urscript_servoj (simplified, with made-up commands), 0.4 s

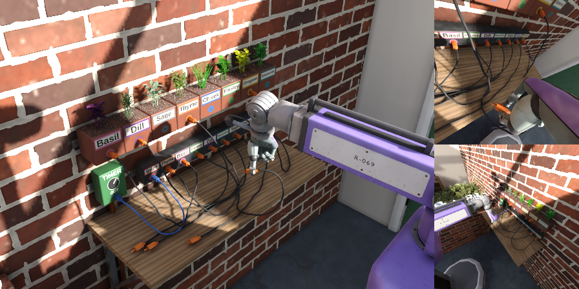R joints -4 93 13 -16 -84 68, 581 6 170, -11 31 -94, 42 -84 -33, 0, tips 15 39 121, 16 62 122, 7 32 70, -8 29 65, -16 31 57. Torso joints 709. Base. Camera -27 817 878, 58 -62 -53, -73 -68 0
servoj([-0.0611, 1.6233, 0.013, -0.2723, -1.4682, 1.1947])
rq_move(255)
set_thumb([0.015, 0.039, 0.121])
set_index([0.016, 0.062, 0.122])
set_middle([0.007, 0.032, 0.070])
set_ring([-0.008, 0.029, 0.065])
set_little([-0.016, 0.031, 0.057])
set_torso([0.709])
set_base([0.000, 0.000, 0.0000])

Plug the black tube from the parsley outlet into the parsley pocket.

servoj([0.0830, 1.6960, 0.068, -0.3641, -1.5320, 1.3491])
set_thumb([0.017, 0.057, 0.113])
set_index([0.019, 0.043, 0.116])
set_ring([-0.008, 0.028, 0.063])
set_little([-0.016, 0.030, 0.058])
set_base([0.000, 0.000, 0.0001])
